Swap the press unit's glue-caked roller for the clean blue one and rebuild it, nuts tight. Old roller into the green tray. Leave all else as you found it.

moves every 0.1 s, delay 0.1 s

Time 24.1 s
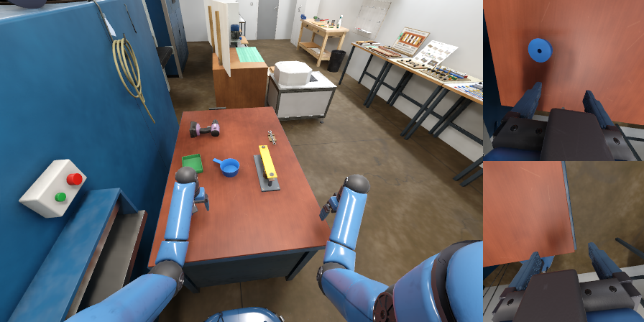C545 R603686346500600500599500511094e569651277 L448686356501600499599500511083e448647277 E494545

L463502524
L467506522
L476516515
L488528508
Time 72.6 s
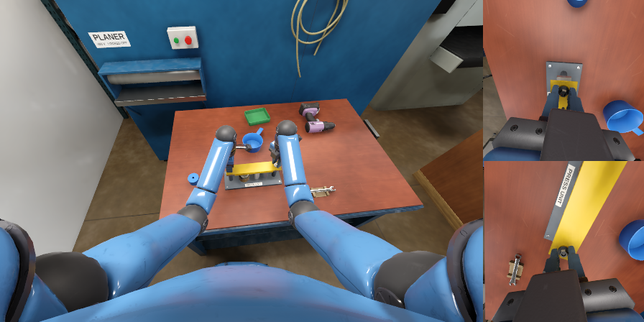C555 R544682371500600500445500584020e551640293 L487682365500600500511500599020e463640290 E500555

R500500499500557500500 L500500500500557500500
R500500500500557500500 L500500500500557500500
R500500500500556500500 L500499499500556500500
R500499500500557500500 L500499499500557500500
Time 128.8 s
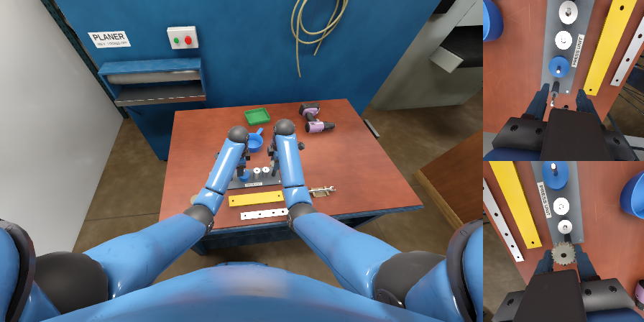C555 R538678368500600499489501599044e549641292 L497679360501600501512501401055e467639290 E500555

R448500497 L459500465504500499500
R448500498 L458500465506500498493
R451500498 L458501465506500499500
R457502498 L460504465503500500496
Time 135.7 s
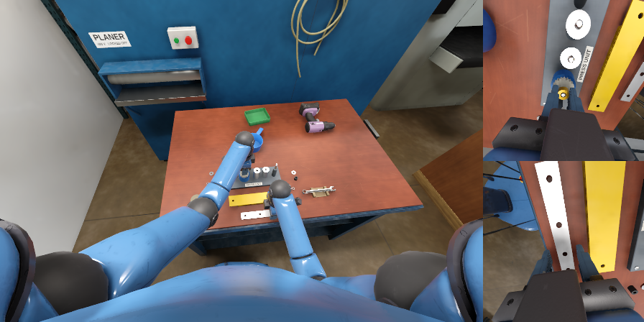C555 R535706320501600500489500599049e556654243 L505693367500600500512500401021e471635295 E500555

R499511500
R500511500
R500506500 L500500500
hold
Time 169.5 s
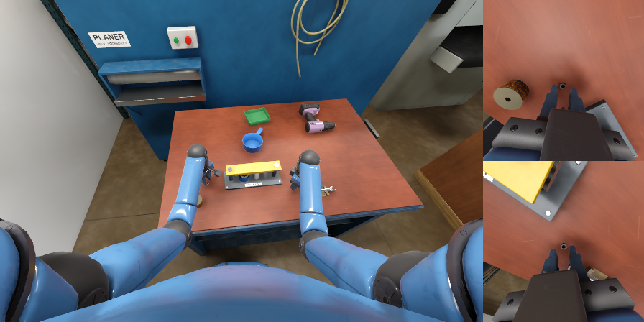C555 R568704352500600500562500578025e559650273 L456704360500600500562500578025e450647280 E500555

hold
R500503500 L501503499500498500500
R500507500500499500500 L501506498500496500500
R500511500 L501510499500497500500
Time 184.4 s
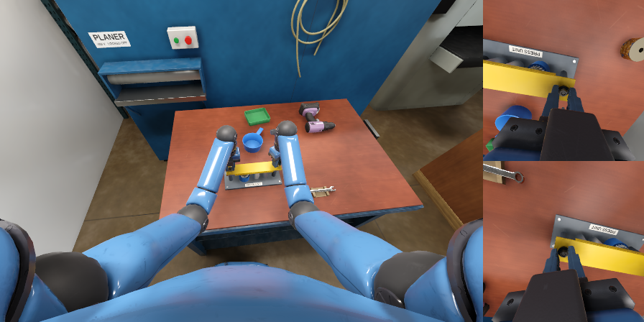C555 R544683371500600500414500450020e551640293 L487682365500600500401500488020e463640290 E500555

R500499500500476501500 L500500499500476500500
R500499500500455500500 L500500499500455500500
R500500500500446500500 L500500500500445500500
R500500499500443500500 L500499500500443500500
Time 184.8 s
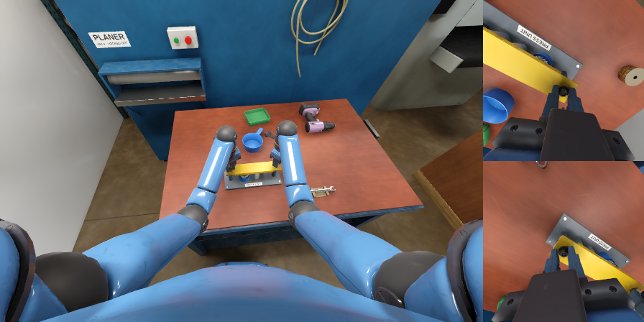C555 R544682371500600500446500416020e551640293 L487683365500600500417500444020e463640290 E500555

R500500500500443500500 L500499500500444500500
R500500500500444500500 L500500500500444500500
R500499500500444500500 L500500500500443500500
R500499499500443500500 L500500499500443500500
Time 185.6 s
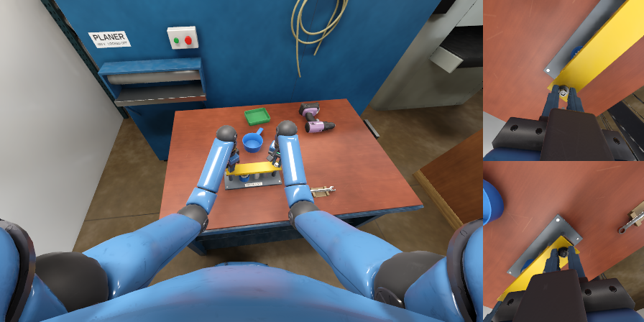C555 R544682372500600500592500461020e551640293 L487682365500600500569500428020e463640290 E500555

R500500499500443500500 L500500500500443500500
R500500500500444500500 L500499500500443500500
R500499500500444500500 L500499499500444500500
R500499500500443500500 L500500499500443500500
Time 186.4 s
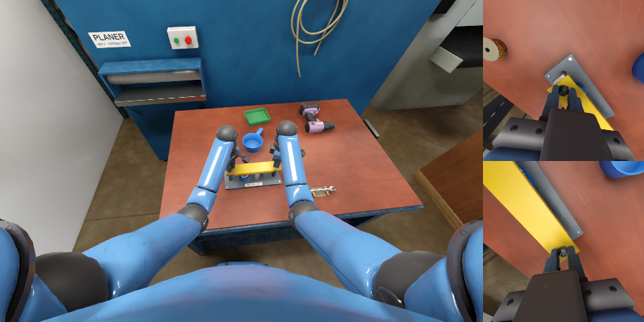C555 R544683371500600500522500598020e551640293 L487683365500600500559500581020e463640291 E500555

R500499499500444500500 L500499500500444500500
R500500500500444500500 L500499500500444500500
R500500500500443500500 L500500500501443500500
R500500500500447500480 L500500499501447500480
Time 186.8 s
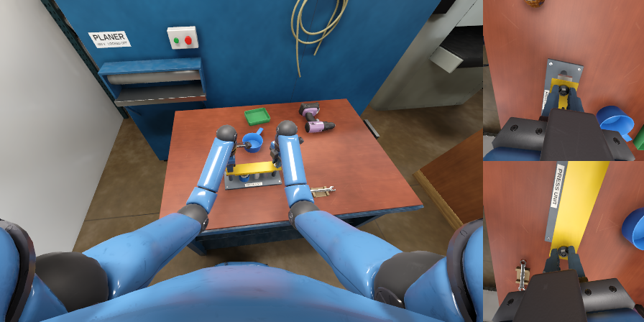C555 R544683371500600500440500580020e551640294 L487682365500600500476500597020e463640291 E500555

R500500500500468500500 L500500499500468500500
R500499500500489500500 L500499500500489500500
hold
hold
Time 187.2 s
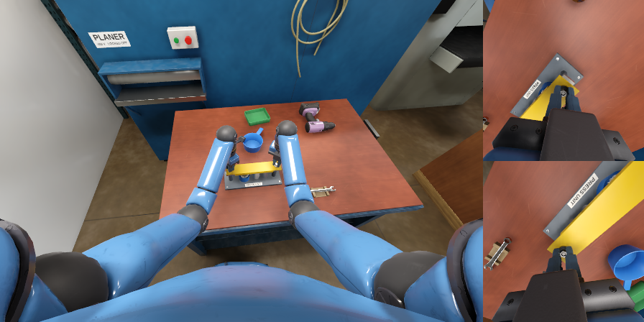C555 R544683371500600499413500549012e551640294 L487683365500600500440500580012e463640290 E500555

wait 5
R500499499
hold
hold
R500499499500524500500 L500499499500524500500
R500499499500549500500 L500499499500549500500
R500499499500556500500 L500499499500556500500
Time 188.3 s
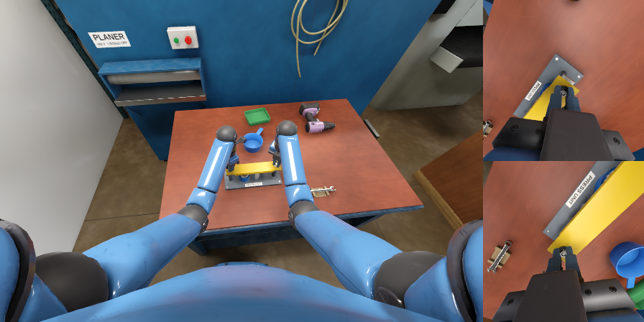C555 R544683371500600500422500562012e551640293 L487683365500600500453500588012e463640290 E500555

R500499499500556500500 L500499499500556500500
R500499499500557500500 L500499500500557500500
R500499500500557499500 L500499500500557500500
R500499500500556499500 L500499500500556500500
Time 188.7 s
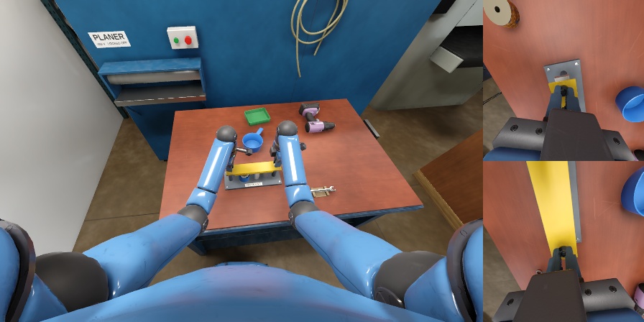C555 R544683371500600500497500600012e551640293 L487683365500600500537500593012e463640290 E500555

R500499500500556500500 L500499500500556500500
R500499500500557500500 L501499500500557500500
R500499500500557500500 L501499500500557500500
R500499500500556500500 L500499500500556500500
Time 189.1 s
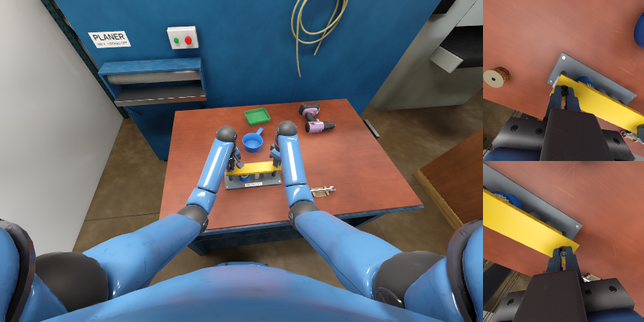C555 R544683371500600500575500566012e551640293 L487683365500600500595500531012e463640290 E500555

R500499500500557500500 L500499500500556500500
R500499500500557500500 L501499500500556500500
R500499500500556499500 L501499500500557500500
R500499500500556499500 L501499500500557500500
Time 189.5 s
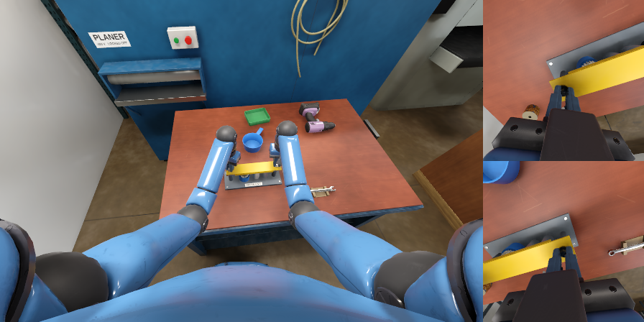C555 R544683371500600499599500485012e551640293 L487683365500600500585500448012e463640290 E500555

R500499500500557500500 L501499500500557500500
R501499500500557500500 L501499500500556500500
R501499500500557500500 L501499500500557500500
R501499500500556500500 L501499500500557500500
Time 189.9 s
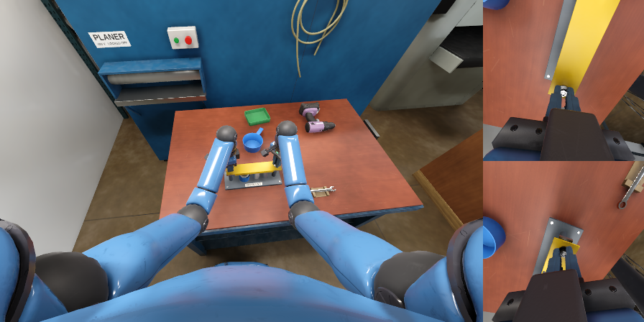C555 R544683371500600499552499415012e551640293 L487683365500600500515500401012e463640290 E500555

R501499500500556499500 L501499499500557500500
R501499500500557499500 L501499499500556499500
R501499500500557499500 L501499499500556499500
R501499500500556499500 L501499499500557500500
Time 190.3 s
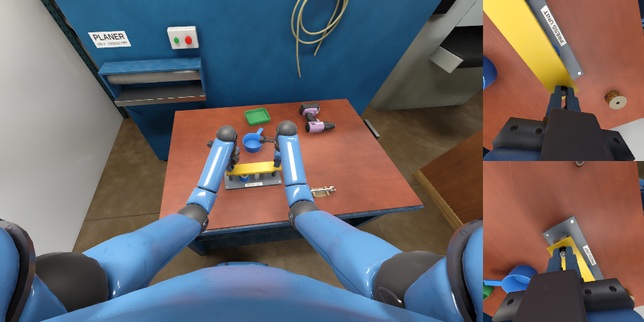C555 R544683371500600499468499405012e551640293 L487683365500600500434500425012e463640290 E500555

R501499499500552499510 L501499499500553500510
R501499499501533500508 L501499499500532500508
L501499499500511500500
L500499499
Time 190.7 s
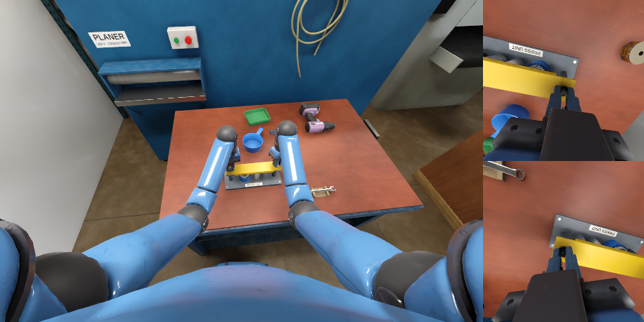C555 R544683371500600500414500449018e551640293 L487683365500600500401500487020e463640290 E500555

hold
hold
hold
hold
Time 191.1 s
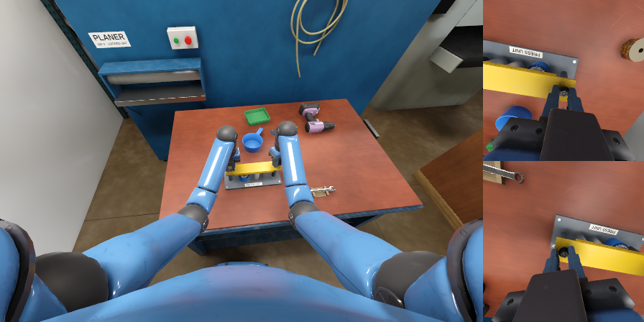C555 R544683371500600500414500450020e551640293 L487683365500600500401500488020e463640291 E500555

hold
hold
R500499500
hold
hold
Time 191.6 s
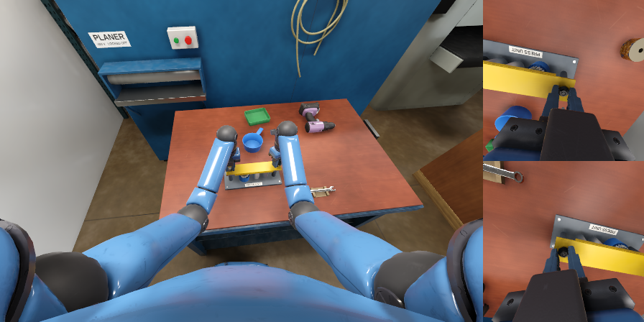C555 R544683371500600500414500450020e551640293 L487683365500600500401500488020e463640290 E500555

hold
R500500500500476500500 L500500500500476500500
R500500499500452500500 L500500499500452500500
R500499499500444500500 L500500499500444500500
R500499500500444500500 L500500500500443500500
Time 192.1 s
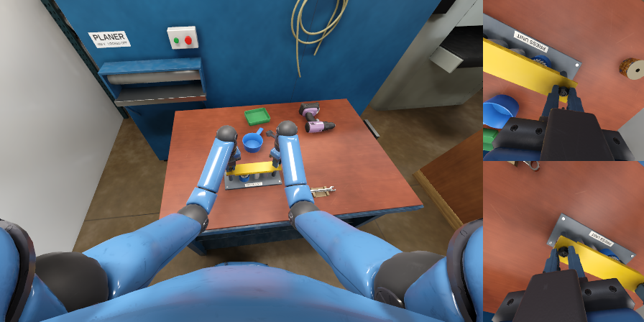C555 R544683371500600500437500422020e551640293 L487683365500600500411500453020e463640290 E500555

R500499500500444500500 L500500500500444500500
R500500500500443500500 L500499500500444500500
R500500500500443500500 L500499500500443500500
R500500500500443500500 L500500500500443500500
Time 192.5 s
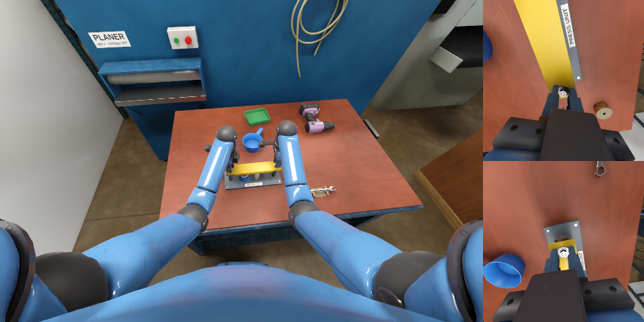C555 R544683371500600500519500402020e551640293 L487683365500600500478500402020e463640290 E500555

R500500500500443500500 L500500500500443500500
R500500499500444500500 L500500499500444500500
R500499499500444500500 L500499499500443500500
R500499500500444500500 L500499500500443500500
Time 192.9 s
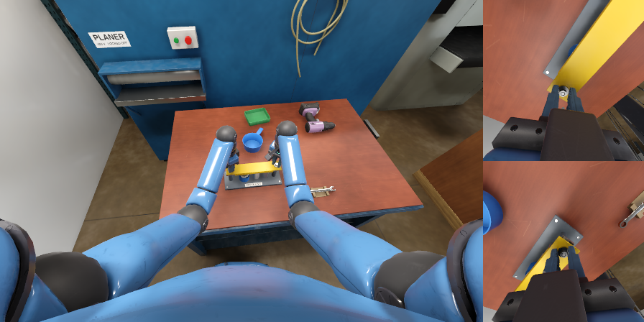C555 R544683371500600500587500451020e551640293 L487683365500600500561500421020e463640290 E500555

R500500500500443500500 L500500500500444500500
R500500500500443500500 L500500500500444500500
R500500500500444500500 L500500500500444500500
R500499500500444500500 L500499500500444500500
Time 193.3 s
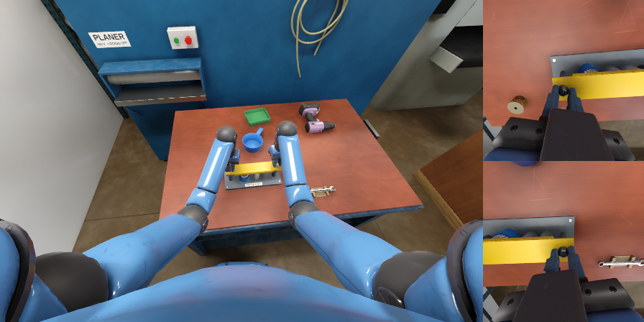C555 R544683371500600500593500536020e551640293 L487683365500600500600500496020e463640290 E500555

R500499499500443500500 L500499500500443500500
R500500499500443500500 L500499500500443500500
R500500500500444500500 L500500499500443500500
R500499500500444500500 L500500499500443500500
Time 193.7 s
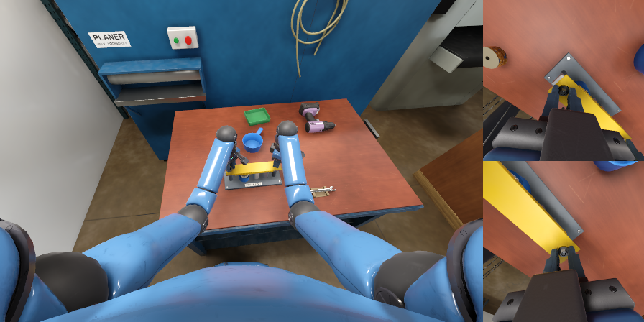C555 R544683371500600500532500595020e551640293 L487683365500600500567500574020e463640290 E500555

R500499500500444500500 L500500500500444500500
R500500500500443500500 L500500500500444500500
R500500500500443500500 L499500500500443500500
R500500499500448500480 L499499499500447500480
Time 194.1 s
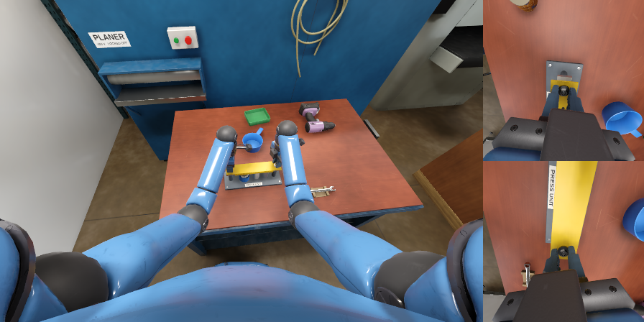C555 R544683371500600500448500586020e551640294 L487683365500600500487500599020e463640290 E500555

R500500499500467500500 L500499499500468500500
L500500500500489500500
hold
R500499500
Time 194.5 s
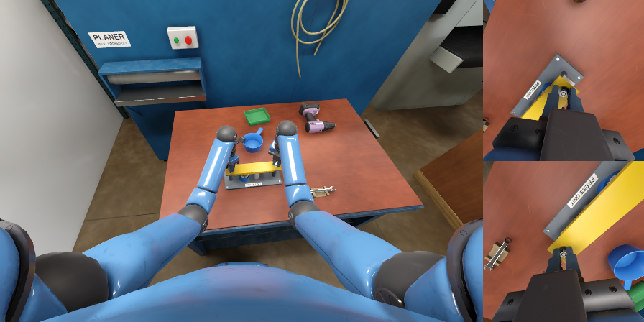C555 R544683371500600499413500550012e551640293 L487683365500600500440500580016e463640290 E500555

hold
hold
hold
R500499500500524500500 L501499499500525500500
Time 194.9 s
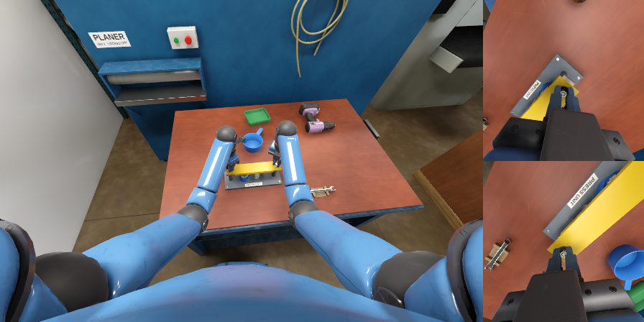C555 R544683371500600499413500550012e551640294 L487683365500600500440500580012e463640290 E500555

R500499500500548500500 L501499499500549500500
R500499500500556500500 L501499499500556499500
R500499500500557500500 L501499499500557499500
R500500500500557499500 L501499499500557500500
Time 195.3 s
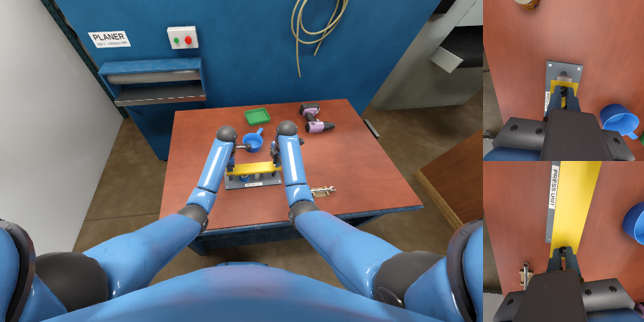C555 R544683371500600499465501594012e551640293 L487683365500600500504500600012e463640290 E500555

R500500500500556499500 L501499499500557500500
R500499500500556500500 L501499499500557500500
R500499500501557500500 L501499499500557500500
R500499500501556500500 L501499499499557500500
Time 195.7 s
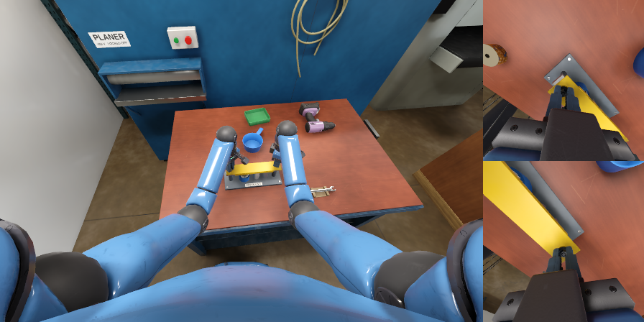C555 R544683371500600499550501587012e551640293 L487683365500600500579500561012e463640290 E500555

R500499500500556500500 L500499499499557500500
R500499500500557500500 L500499499500557500500
R500499500500557500500 L500499499500557500500
R500499500500557500500 L500499498500557500500
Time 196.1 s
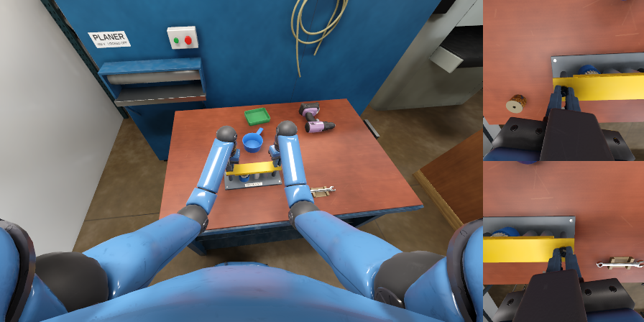C555 R544683371500600499598500518012e551640293 L487683365500600500598500478012e463640290 E500555

R500499500500556500500 L500499499500556500500
R500499500500556499500 L500499499499556500500
R500499500500557499500 L500499499499557500500
R500500500500557500500 L500499499500557500500
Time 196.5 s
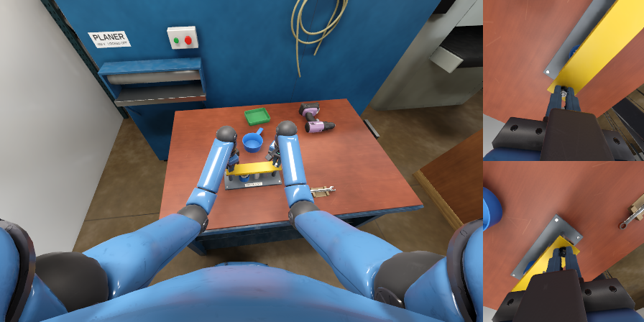C555 R544683371500600499577499436012e551640293 L487683365500600500546500411012e463640290 E500555

R500500500500556500500 L500499499500556500500
R500500500500557499500 L500499499500557500500
R500500500500556499500 L500499499500557500500
R500500500501556499500 L500499499500556500500
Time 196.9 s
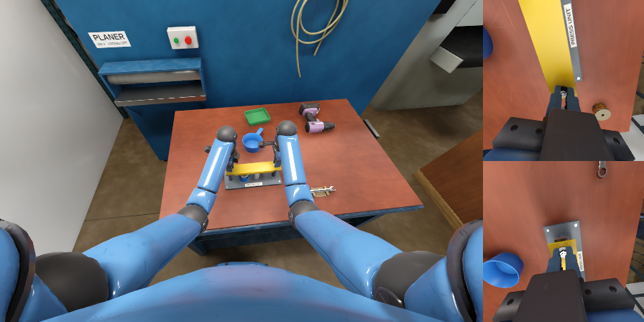C555 R544683371500600499500499400012e551640294 L487683365500600500461500408012e463640290 E500555

R500500500501557500500 L500499499500556500500
R500499500500557500500 L500499500500557500500
R500499500500552500510 L500499500500553500510
R500499500500532500508 L500499500500532500508
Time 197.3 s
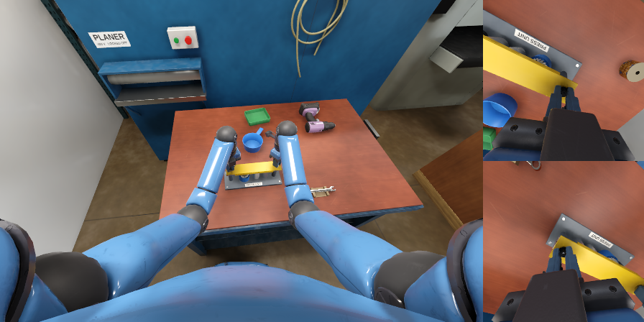C555 R544683371500600499424499434012e551640294 L487683365500600500405500470012e463640290 E500555

R500499500500511500500 L500499500500511500500
hold
hold
hold
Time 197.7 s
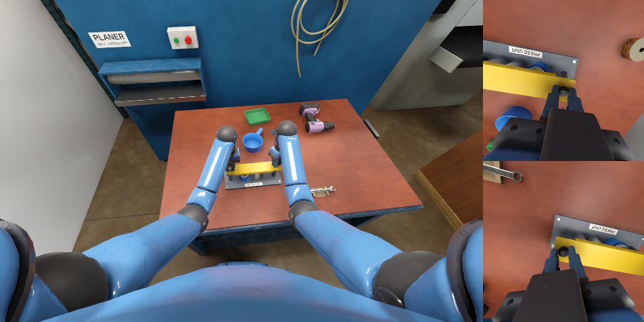C555 R544683371500600499413499450020e551640294 L487683365500600500401500488020e463640290 E500555

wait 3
R500500499
R500501499
hold
hold
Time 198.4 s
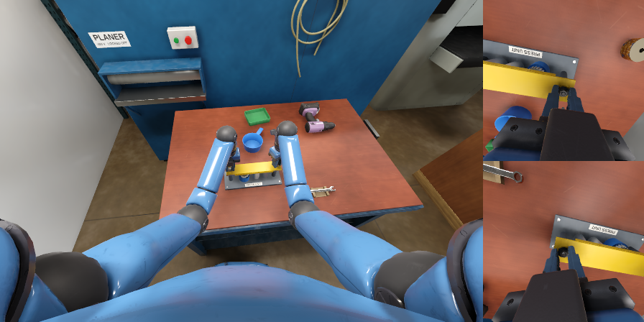C555 R544683371500600499414499450020e551640293 L487683365500600500401500488020e463640290 E500555

hold
R500500500500476500500 L500500499500476500500
R500499500500452500500 L500500499500452500500
R500499500500444500500 L500500500500444500500
R500500500501444500500 L500499500500443500500
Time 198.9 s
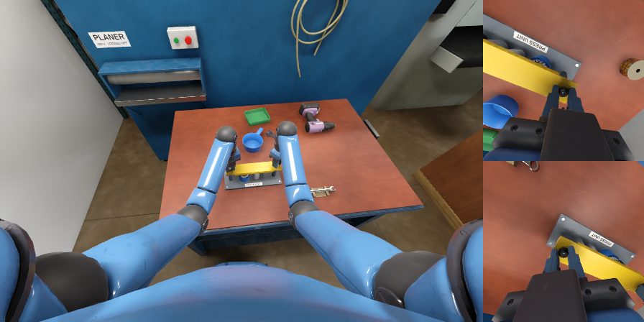C555 R544683371500600499437499422020e551640294 L487683364500600500411500454020e463640290 E500555

R500500499500444500500 L500499500500443500500
R500499499500443500500 L500500500500444500500
R500499500500443501500 L500500500500444500500
R500500500500444500500 L500500500500443500500
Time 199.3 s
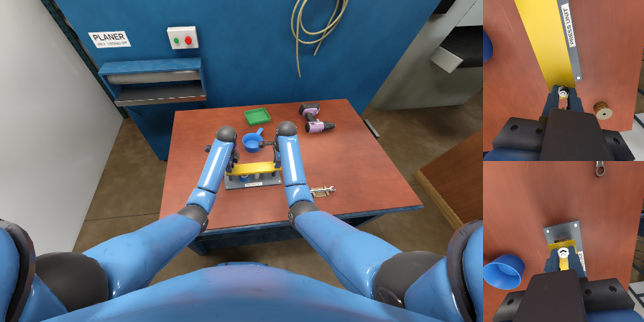C555 R544683371500600500519500402020e551640293 L487683365500600500479500402020e463640290 E500555

R500500500500444500500 L500499500500443500500
R499500500500443500500 L500499499500443500500
R500499500500443500500 L500500499500444500500
R500499499500444500500 L500500500500444500500
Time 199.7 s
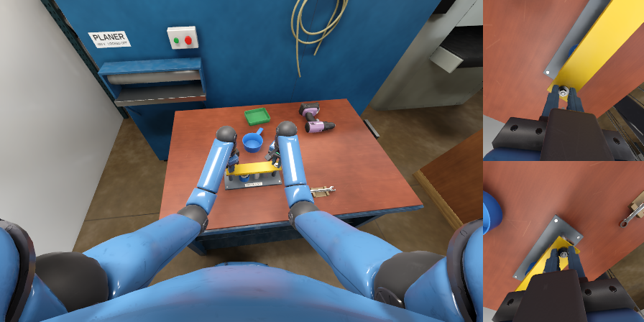C555 R544683371500600500587500451020e551640293 L487683365500600500562500421020e463640290 E500555

R500500499500444500500 L500500500500443500500
R500500500500443500500 L500499500500444500500
R500500500500443500500 L500499500500444500500
R500499500500444500500 L500500500500443500500
